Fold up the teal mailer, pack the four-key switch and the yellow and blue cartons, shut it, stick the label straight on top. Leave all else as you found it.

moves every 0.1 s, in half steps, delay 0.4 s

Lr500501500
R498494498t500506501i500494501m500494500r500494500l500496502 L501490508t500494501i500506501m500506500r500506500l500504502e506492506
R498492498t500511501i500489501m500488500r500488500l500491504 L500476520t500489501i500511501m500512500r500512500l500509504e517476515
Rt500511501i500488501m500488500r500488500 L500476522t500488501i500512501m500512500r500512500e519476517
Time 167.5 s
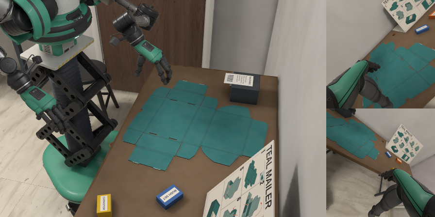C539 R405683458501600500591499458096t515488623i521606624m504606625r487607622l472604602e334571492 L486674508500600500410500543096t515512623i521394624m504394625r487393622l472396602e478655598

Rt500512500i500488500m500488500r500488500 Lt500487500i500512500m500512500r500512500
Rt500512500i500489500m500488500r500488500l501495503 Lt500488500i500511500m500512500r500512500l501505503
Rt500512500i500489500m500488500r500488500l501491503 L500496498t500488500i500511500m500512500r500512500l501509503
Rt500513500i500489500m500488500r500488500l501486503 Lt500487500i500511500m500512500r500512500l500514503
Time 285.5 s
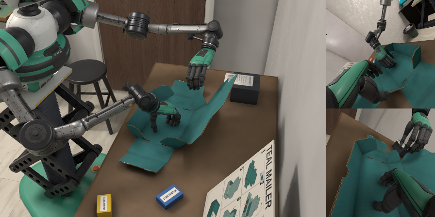C539 R496711484501600500577499564051t514510624i521574625m504577625r488580622l472582609e405673428 L529689514500593464562528573053t515487624i521420626m504419625r488419622l473417609e471656576

L502506500502498498500t500495500i500506500m500505500r500505500l500505500
L502504500502496498500t500496500i500506500m500505500r500506500l500505500
L504504498502496500500t500496500i500506500m500505500r500506500l500505500
L504506498502498500500t500496500i500506500m500505500r500506500l500505500
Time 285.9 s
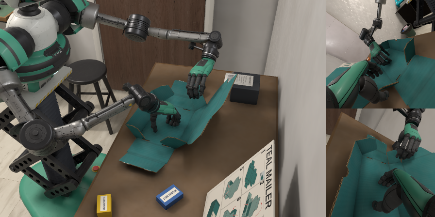C539 R496711484501600500577499564051t514510624i521574625m504577625r488580622l472582609e405673428 L529698514500593464563528572047t515484624i521423626m504422625r488422622l473420609e470658574

L502506498502498500500t500496500i500506500m500505500r500506500l500505500
L502506498504496500500t500496500i500506500m500505500r500506500l500505500
L502504498t500496500i500506500m500505500r500506500l500505500
L502504498502498500500t500495500i500506500m500505500r500506500l500505500
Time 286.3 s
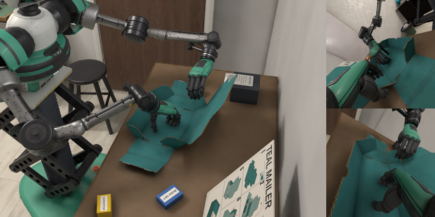C539 R496711484501600500577499564051t514510624i521574625m504577625r488580622l472582609e405673428 L529698514502594465562526574036t515480624i521430626m504428625r488429622l472426609e470659576

L502504498502498500500t500495500i500506500m500505500r500506500l500505500
L502504498502498500500t500495500i500506500m500505500r500506499l500505500
L502506498502496500500t500495500i500507500m500505500r500506499l500505500
L502506498502496500500t500495500i500507500m500505500r500506500l500505500
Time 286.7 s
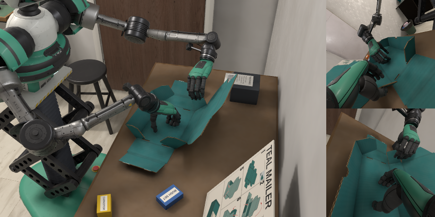C539 R496711484501600500577499564051t514510624i521574625m504577625r488580622l472582609e405673428 L528699514504594467560524576025t515475624i521437626m504434625r488436622l472432609e469661577

L502506498502498500500t500495500i500506499m500505500l500505500
L504504500502498500500t500494500i500504499m500505500r500505500l500505500
L504504498502498498500t500494500m500505500l500505500
L502504498502498498500t500494500m500505500l501505500
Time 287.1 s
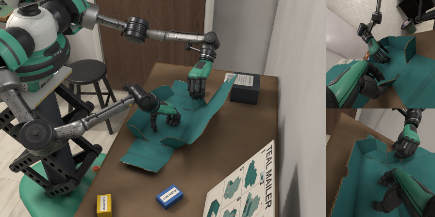C539 R496711484501600500577499564051t514510624i521574625m504577625r488580622l472582609e405673428 L528699513505595469559522578012t515470625i521445626m504440625r488443621l472439609e469662578

L502506498504496500500t501488496i499506498m500502498l501506500
Lt502477490i499513495m500504497r500504498e501498508
L502506498t504467482i498519490m500507495r501506497
L502506500500498500500t504469483
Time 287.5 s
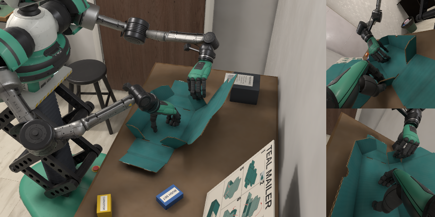C539 R496711484501600500577499564051t514510624i521574625m504577625r488580622l472582609e405673428 L528700513507595470558521579002t515465625i521449625m504446626r488448622l472445609e468663579

L496506498503492492500t504468484i497520491m501508497l500501500
L486508497507482481500i497520490m501507497r501505498
L478508498508478475500
L478510496508476475500
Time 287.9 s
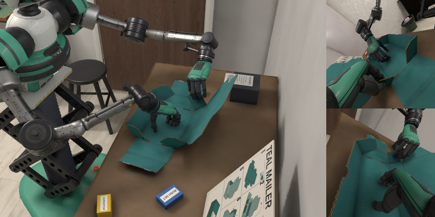C539 R496711484501600500577499564051t514510624i521574625m504577625r488580622l472582609e405673428 L528700513507596472557519580000t515462624i522450625m504448624r487449621l473450609e468663581

L480512496506476477500
L480514496504474478500
L482516495502474480500
L482516495500474480500
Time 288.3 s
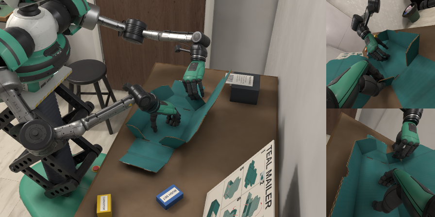C539 R496711484501600500577499564051t514510624i521574625m504577625r488580622l472582609e405673428 L525700512524595479548507587000t515462624i522451625m504449624r488448621l473451609e464670594

L484518495498472480500
L484518495497470482500
L486518497495470484500
L488520497493472485500
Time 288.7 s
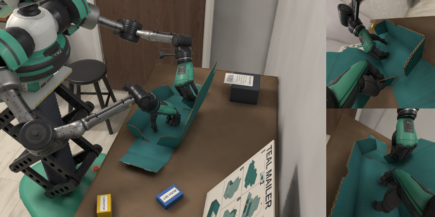C539 R496711484501600500577499564051t514510624i521574625m504577625r488580622l472582609e405673428 L521701511543589487532498595000t515462624i522451625m504449624r488449621l473451609e459674603

L490522497493478488500
L494526498495484492500t506467484m501505498r501506497
L498530500498490498500
L502534502500494502500
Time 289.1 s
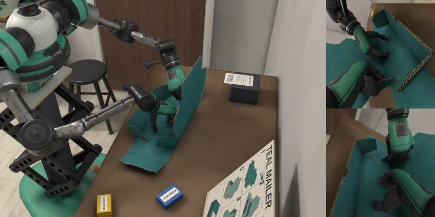C539 R496711484501600501577499564051t514510624i521574625m504577625r488580622l472582609e405673428 L518703510558581495512498599000t514462624i522451625m504449624r488448621l473451609e453679607

L506530504m500505498r500503499
Lt505467483i497518491m500507497r500502499
hold
L510526503
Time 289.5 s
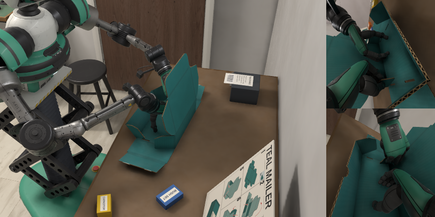C539 R496711484501600500577499564051t514510624i521574625m504578625r488580622l472582609e405673428 L515706510564577498502501600000t515462624i522451625m505449624r488449620l473451609e450682608

R498524500
R500490500
R500448502t502502500m500501500
R502420500502504496500t501497500i500506500m500504500r500504500l500504500
R496428498505510492500t500489501i500513501m500512501r500512501l500508499
R488454499509518485500t500483500i500518500m500518500r500516500l500515497
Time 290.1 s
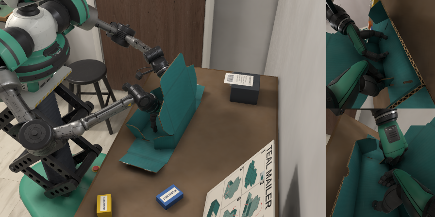C539 R495711484501600500577499564050t514512624i520576625m504579625r488580622l472582609e405673428 L515706510564576498502501600000t514462624i521451625m505449624r488448620l473451609e450682608

R484474499510522479500t500486500i500515500m500515500r500514499l500511497
R482484499512524477500i500508499r500508499
R482486499514524477500l500503499
R482488499514526477500t500499500
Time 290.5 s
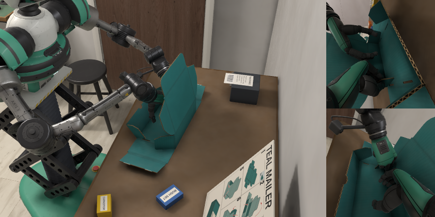C539 R494697484506600502580494560065t515507625i521587626m504587626r488588622l472588609e403670424 L516706510564577498502501600000t514462623i521451625m505449624r488448620l473451609e450682608

R482488499514526477500
R482488499512524477500
R482488501512524477500
R482488501512526477500
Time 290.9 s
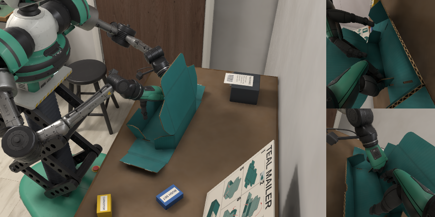C539 R490692485524597509587475543088t515496624i521598626m504598626r488599622l473596607e392674420 L516706510564577498502501600000t514462623i521451625m505449624r488448620l473451609e450682608

R482488501512526477500
R484488501512524477500e455534519
R486486501512524477500t500501500i500499500m500499500r500499500l500501500e460536527
R500480504510524475500t500504501i500498501e477542538
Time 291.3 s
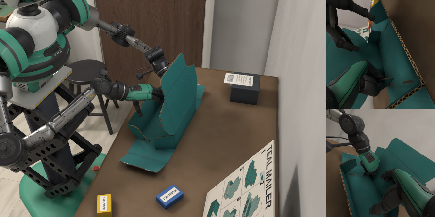C539 R486689485543590512587456523088t515495624i521598625m504598626r488599622l472598606e381681420 L516706510564577498502501600000t514462623i521451625m505449624r488448620l473451609e450682608

R518476505508522475500t500501500i500499500
R545468507504520478500t500503500i500498500
R564464503500518480500t500507501i500496500m500499500
R578468494499512486500t500499500i500501500m501500500
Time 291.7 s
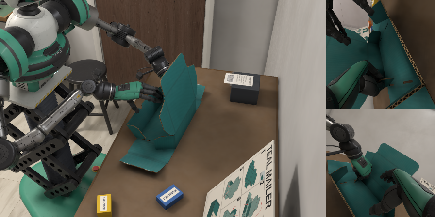C539 R482685485560579510580439503087t515496625i521598625m504598626r488598621l472598606e373689426 L516706510564577498502501600000t514462623i521451625m505449624r488448620l473451609e450682608

R581474482
R584484471500500502500t500495499e558476500
R586494465500500506500e558468492
R585506463499500512500
